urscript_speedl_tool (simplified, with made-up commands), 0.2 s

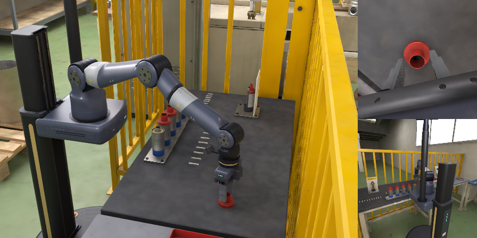R 162 868 1158, 0 100 0, 50 0 86, 46. Base. Camera 908, 0 45 89, 100 0 0

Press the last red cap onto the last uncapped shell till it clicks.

speedl(in_tool([-0.003, 0.000, 0.041, 0.00, 0.00, 0.00]), a=5)
rq_move(149)
set_base([0.000, 0.000, 0.00])
